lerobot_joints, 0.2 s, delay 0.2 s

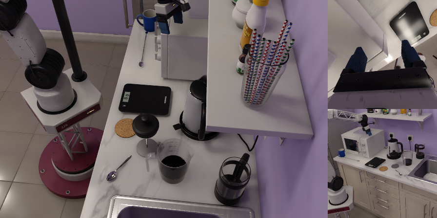R joints -46 -13 12 111 -10 57 -144, 467 421 324, 25 5 -97, 25 -97 2, 79. Camera 1269 -273 1081, -49 40 -77, 63 78 0
{"j1.pos": -45.9, "j2.pos": -12.6, "j3.pos": 12.1, "j4.pos": 111.2, "j5.pos": -10.2, "j6.pos": 57.3, "j7.pos": -144.1, "grip.pos": 84}

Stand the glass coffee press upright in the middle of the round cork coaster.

{"j1.pos": -37.0, "j2.pos": -12.0, "j3.pos": 12.7, "j4.pos": 109.4, "j5.pos": -9.0, "j6.pos": 51.4, "j7.pos": -125.7, "grip.pos": 49}
